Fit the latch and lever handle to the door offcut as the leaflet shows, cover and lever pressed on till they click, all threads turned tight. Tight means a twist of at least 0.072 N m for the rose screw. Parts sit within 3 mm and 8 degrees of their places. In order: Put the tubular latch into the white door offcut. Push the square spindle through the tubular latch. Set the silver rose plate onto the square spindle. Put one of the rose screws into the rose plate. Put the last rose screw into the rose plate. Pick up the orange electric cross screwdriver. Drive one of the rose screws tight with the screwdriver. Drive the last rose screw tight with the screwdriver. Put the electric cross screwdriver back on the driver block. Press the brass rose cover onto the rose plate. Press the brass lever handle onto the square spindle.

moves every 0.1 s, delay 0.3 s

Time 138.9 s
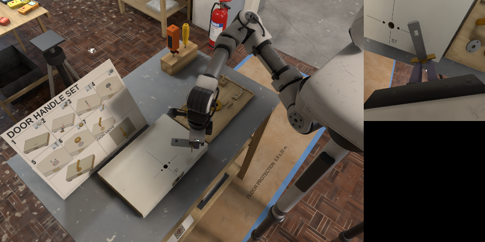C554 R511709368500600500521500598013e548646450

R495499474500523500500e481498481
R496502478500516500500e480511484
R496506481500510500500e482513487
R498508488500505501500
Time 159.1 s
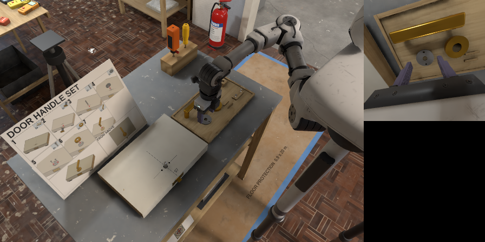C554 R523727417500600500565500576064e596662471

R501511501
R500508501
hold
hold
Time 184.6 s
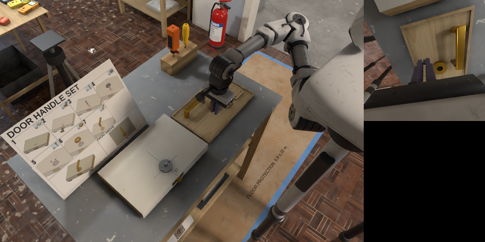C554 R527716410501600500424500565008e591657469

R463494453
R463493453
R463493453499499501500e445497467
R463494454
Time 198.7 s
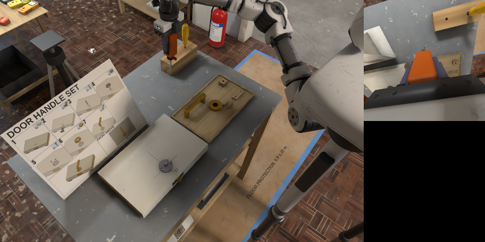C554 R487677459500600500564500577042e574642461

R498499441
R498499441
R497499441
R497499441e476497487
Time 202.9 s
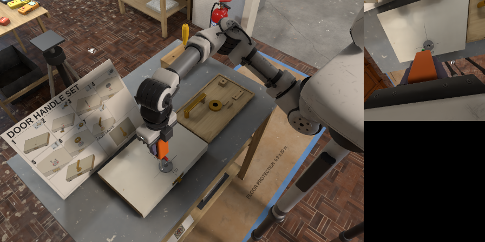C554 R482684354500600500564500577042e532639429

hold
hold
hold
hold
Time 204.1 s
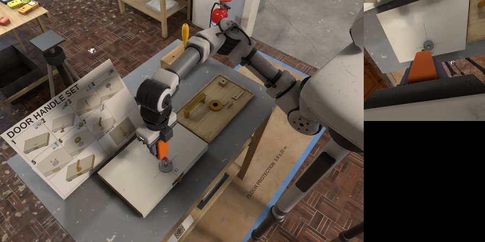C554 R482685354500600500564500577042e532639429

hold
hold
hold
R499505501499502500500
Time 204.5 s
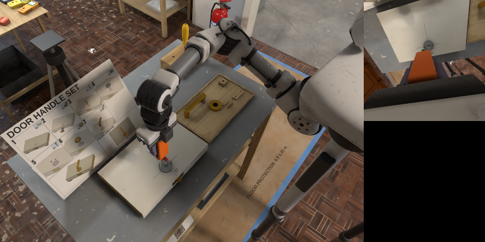C554 R482685354500600500563500578042e532639429

R499502501500501500500
R499500501500498500500
R499499501500495500500
R499496501500495500500
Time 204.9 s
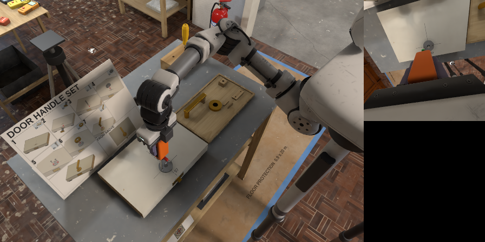C554 R482685354500600500563500578042e532639429

R500494500
R500494500
hold
hold
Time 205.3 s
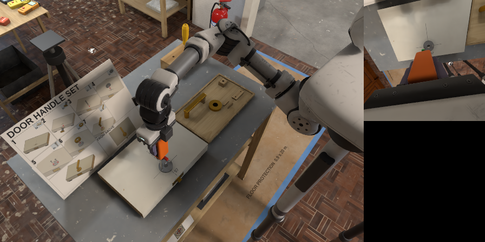C554 R481684355500600500559500581042e532640429

hold
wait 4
R501496499
R501491500
R502482501500501500500
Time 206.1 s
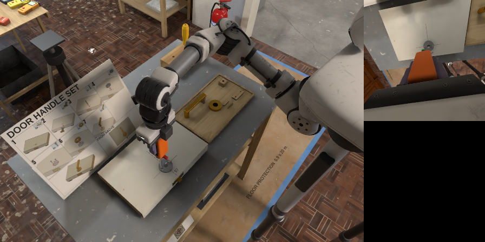C554 R481683355500600500558500581042e532639429

R504477504500503500500
R510483511500504500500
R517495517500505500500
R516507517500504500500e513504520
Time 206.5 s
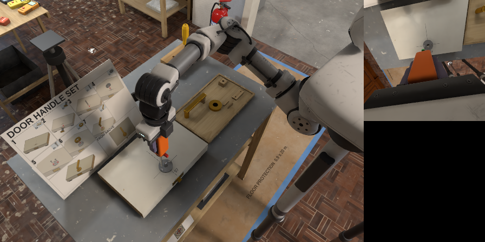C554 R482677355500600500560500580042e533636428

R511511512500503500500e507507514
R504511505
R501508501
hold
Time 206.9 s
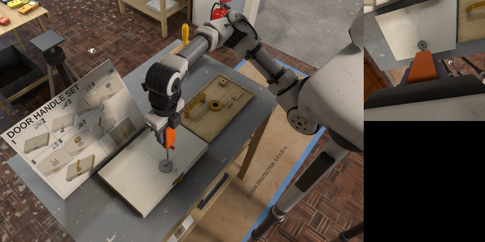C554 R488678361500600500564500577042e538635434

hold
R500499500
hold
hold
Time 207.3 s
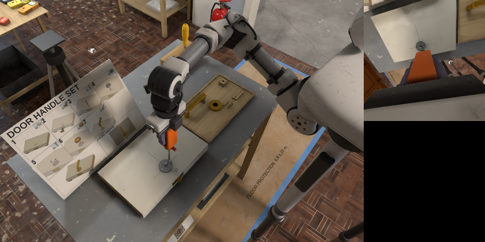C554 R488681361500600500564500577042e538638436

R500502501
R499504502
R499505502
R499504501
R500504500
R500505500
R500506500
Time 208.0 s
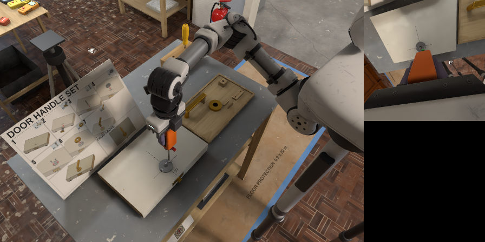C554 R488682362500600500564500577042e538638436

R500508500
R500511500
R499513500
R499513501
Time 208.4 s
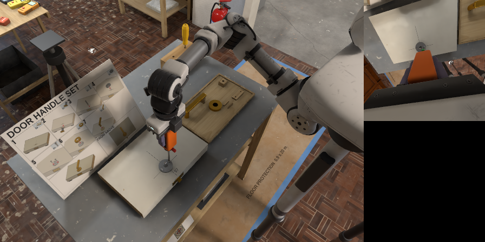C554 R488683362500600500564500577042e538639436

R499513501
hold
hold
hold
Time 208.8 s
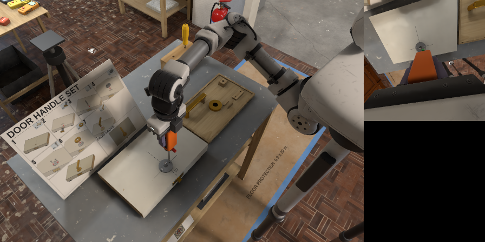C554 R488684362499600500564500577042e538639436

hold
hold
hold
hold
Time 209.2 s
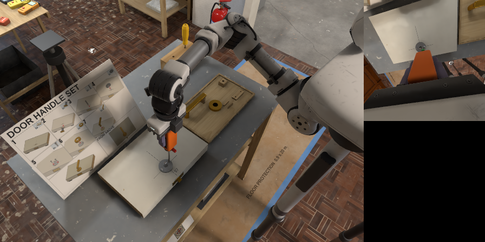C554 R488684362499600500564500577042e538639436

hold
hold
hold
hold
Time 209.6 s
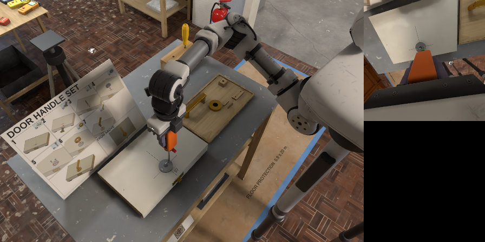C554 R488684362499600500564500577042e538639436

hold
hold
hold
hold
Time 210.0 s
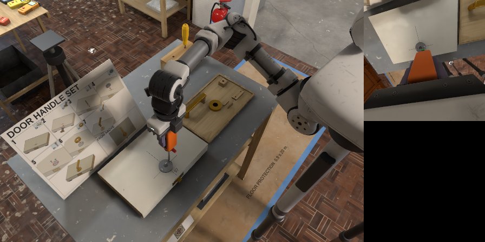C554 R488684362499600500564500577042e538639436

hold
hold
hold
hold
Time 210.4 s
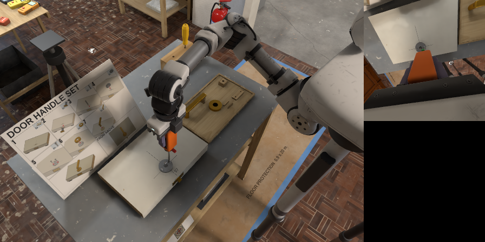C554 R488684362500600500564500577042e538639436

hold
hold
hold
R499505501
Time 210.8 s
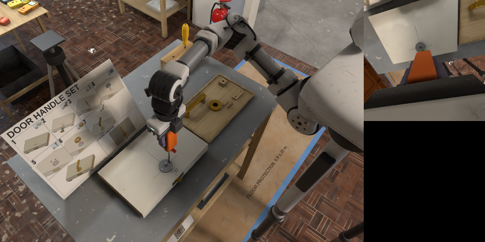C554 R488685362500600500564500577042e538639436

R499502501500500499500
R499501501500498500500
R500499501500496500500
R500497501500496500500
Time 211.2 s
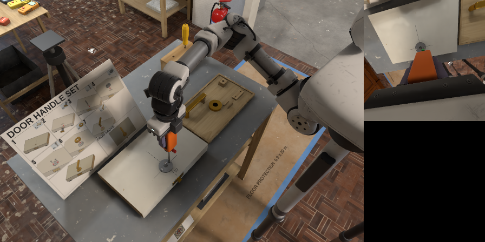C554 R488685361500600500562500578042e538639436

R500494500
R500494500
hold
hold
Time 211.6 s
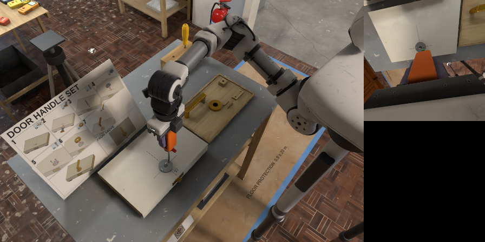C554 R488684362500600500559500581042e538640437

hold
R500494500
R500489502
R501485511
R501486523
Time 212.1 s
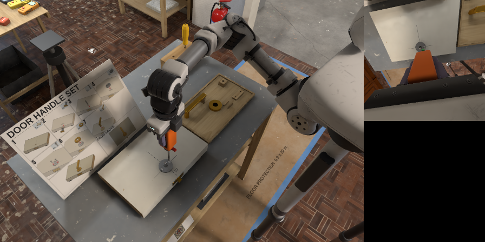C554 R488683362500600500558500581042e538639436

R501489539
R500493551
R500496557500501500500
R500498558e527511528
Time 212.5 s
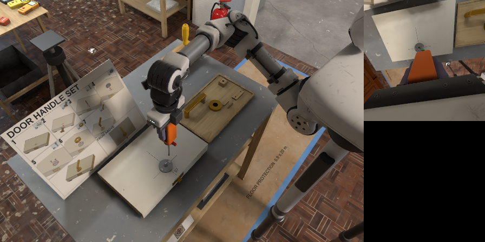C554 R488678366500600500558500581042e540638438

R500497558e526512525
R500497558501501500500
R501497558
R501497558500501500500
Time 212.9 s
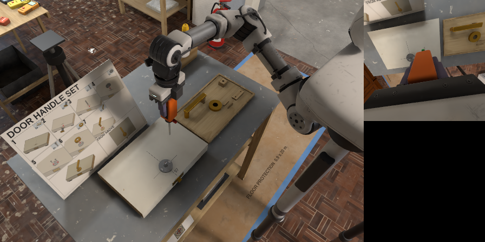C554 R488677390500600499559501581042e554642452

R500498558500501500500
R500498559
R500497558501501500500e524494508
R500497558e522491505
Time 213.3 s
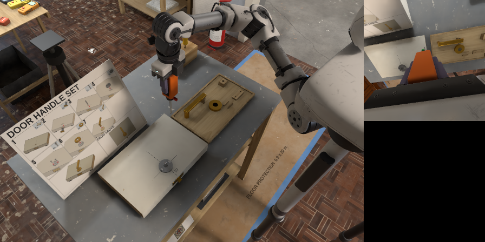C554 R488676411500600500560500580042e562644457

R500496558501501500500
R500497558500501500500
R500497558
R500497558500501500500
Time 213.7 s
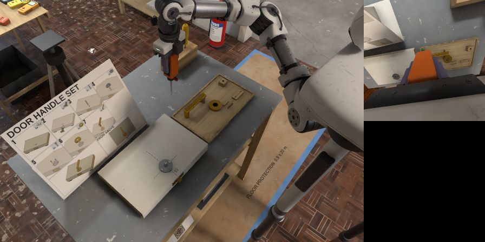C554 R488675435500600500561500579042e571643461

R501497558
R501498558501501500500
R500498558501501501500
R499497557501501501500
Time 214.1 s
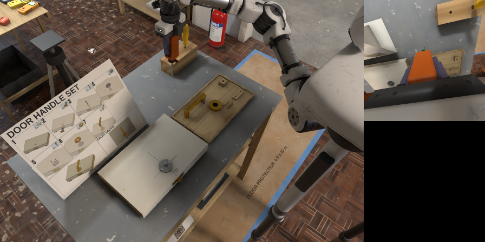C554 R488674458500600499562500579042e574645462

R499497552
R499499545501501500500
R500502535
R499505525
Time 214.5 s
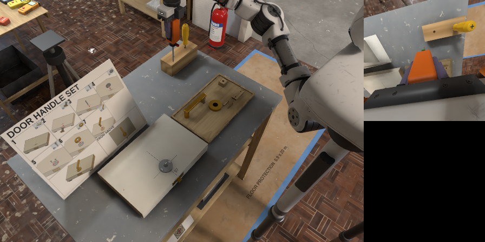C554 R489674484500600499563501578042e570645461

R499507513
R499507504
hold
R500501499
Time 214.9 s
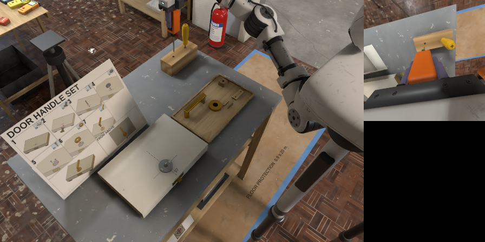C554 R489675497500600500564500577042e566646460

hold
hold
hold
R499502500
R498506500
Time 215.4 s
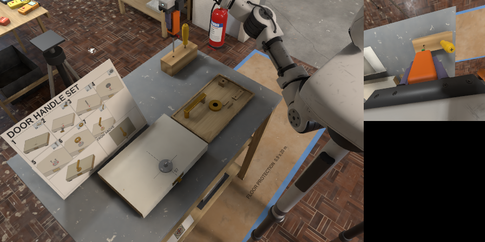C554 R488677498500600500564500577042e566647460

R498510500
R498511500
R499510500
R500509500
R500507500
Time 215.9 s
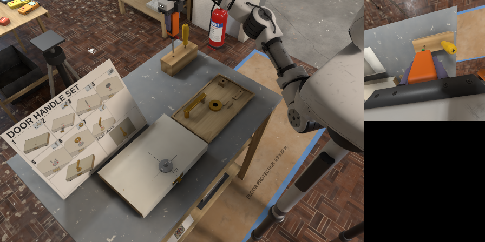C554 R488680498500600500564500577042e566648461

R500506500
R500503499
hold
hold
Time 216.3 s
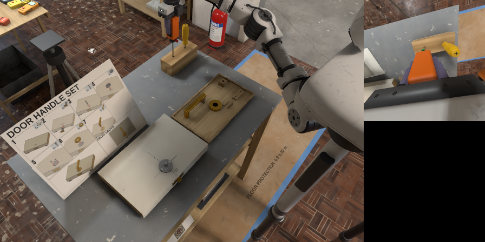C554 R488684498500600500564500577042e567650462

hold
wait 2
R499498501
hold
hold
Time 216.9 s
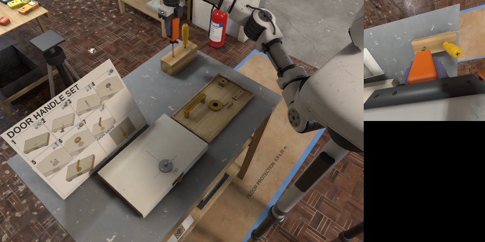C554 R488685498501600500564500577042e567651462

hold
R500503500
R500508500
R500517500
R499526501
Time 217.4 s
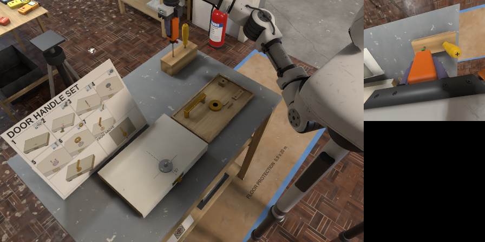C554 R488685498501600500564500577042e567651462

R499536502
R497545503499501500500
R499523501499500501490
R501506499501500501490
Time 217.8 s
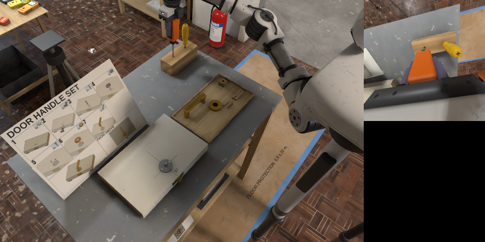C554 R488688497500600501564499577042e569655464

R500501499501500501490
hold
R500499500499500500500
hold
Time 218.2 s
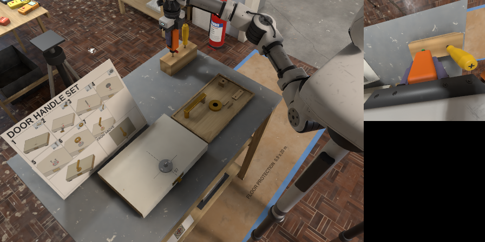C554 R488698498500600500564500577042e571658465

hold
hold
hold
R500500500500500500516
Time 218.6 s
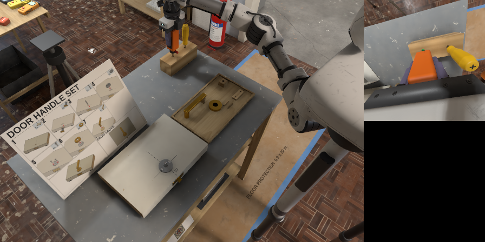C554 R488699498500600500564500577042e571658465

hold
hold
hold
hold
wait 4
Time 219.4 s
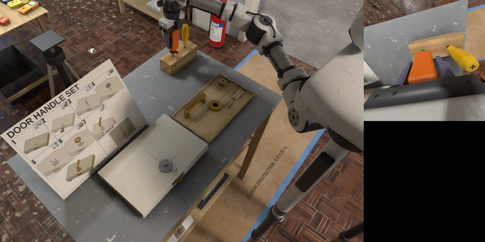C554 R487699498500600500564500577058e570658465

R500495500
R500488500
R500475499
R501466499
R505461495
R511465490500500500512
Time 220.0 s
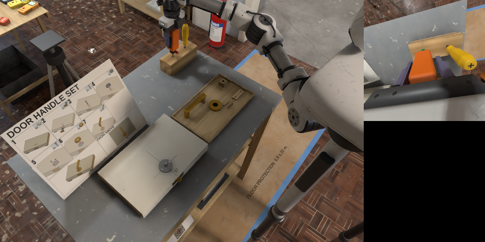C554 R488696498500600500564500577058e570656464

R523487480
R534510471
R541526466e560503514
R541530464
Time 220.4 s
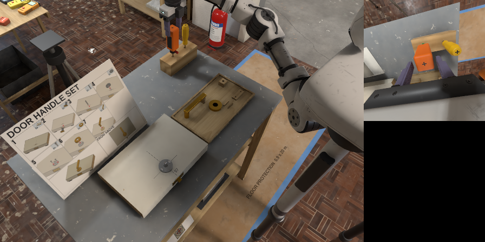C554 R489683496500600500564500577058e570650463

R539530462
R537530460
R534530459
R532531457499501499500
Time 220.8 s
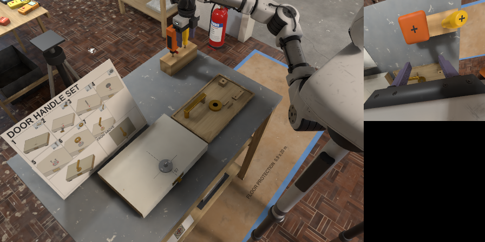C554 R506691482499600501564500577070e597651468

R529531455
R527531454
R525530453
R523529452
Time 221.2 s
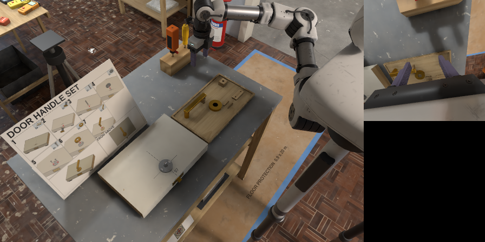C554 R518701467500600501564500577070e608654469

R520528455e510513501
R517526460
R513523469
R510519478
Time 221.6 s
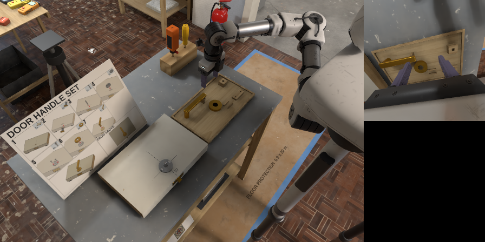C554 R528713449500600501564500576070e617658468

R505515488
R502511496
R500506500
R500502500
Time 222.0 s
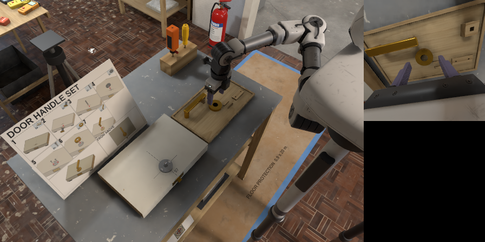C554 R534723435500600500564500576070e618662469

hold
hold
hold
R500504501500500500496
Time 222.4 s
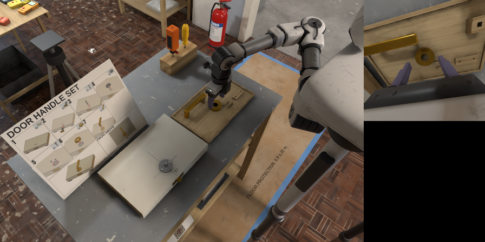C554 R534725434500600500564500576070e618663469

R500509501
R499513502
R499514501
R500512501
R501510500
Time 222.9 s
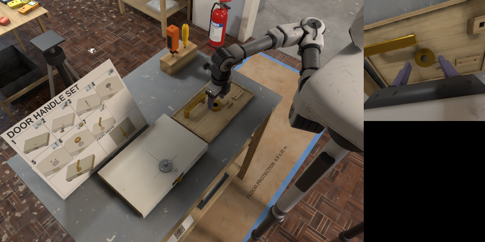C554 R534728435500600500564500576069e618664469

hold
hold
hold
hold
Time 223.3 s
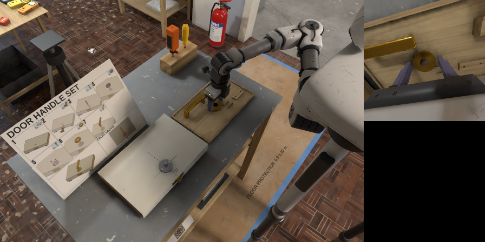C554 R534732435500600500564500576066e618666469

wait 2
R499500501500500500460
R499500501500500500460
R500500501500500500460
hold
R500500500500500500460
R500500500500500500490
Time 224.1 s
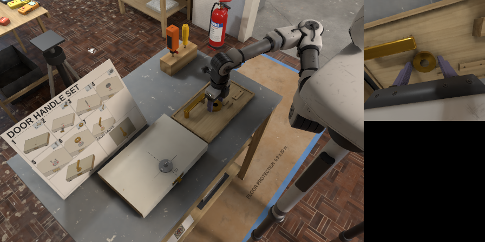C554 R534732435500600500564500576066e618666469

R500500500500500500490
R500500500500500500490
hold
hold
hold
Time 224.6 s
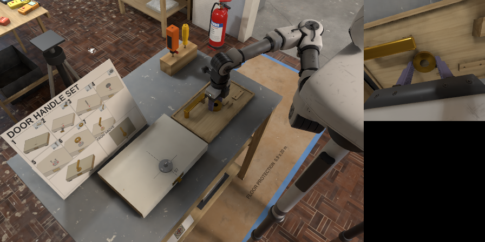C554 R534732435500600500564500576055e618666469

hold
R500496500
R499490498
R496484492
R490481484
R482482473
R476483463
R472485456
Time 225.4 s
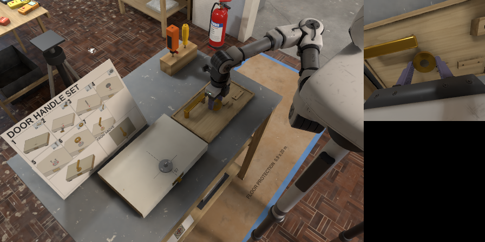C554 R533728433500600500564500576055e615663470

R471485454e443491498
R471486453
R471486454
R471486454
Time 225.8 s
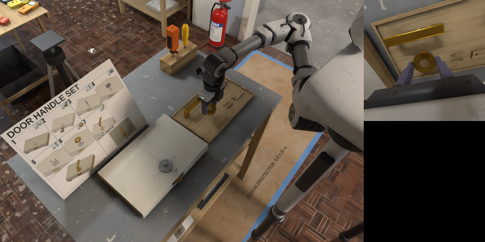C554 R525722421500600500564499577055e601659470

R471486454
R471486453
R471486454
R471486454
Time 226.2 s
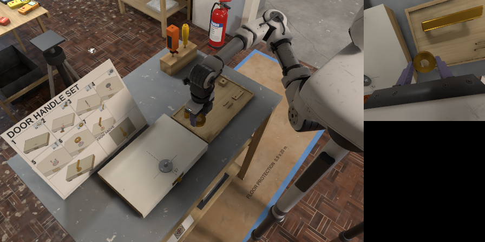C554 R513716402501600501565499576055e577654466

R471486454e454494470
R472487454
R472487456
R475488460
